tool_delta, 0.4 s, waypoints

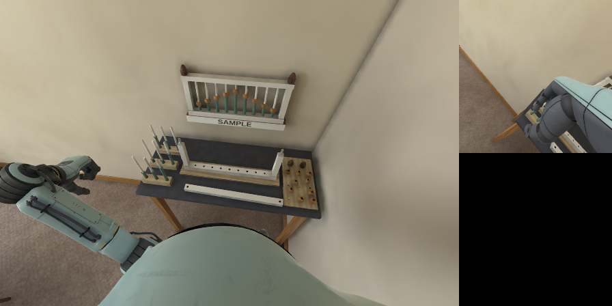R -496 594 320, 0 100 1, -13 -1 99, 20, tips 20 28 149, 20 82 150, 8 52 89, -13 48 80. Base. Head -9 53. Camera 1687, 0 79 61, 100 0 0

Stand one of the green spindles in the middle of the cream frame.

R420557514498500504495t500504500i500498500m500500501r500500499 B500500500 E500500
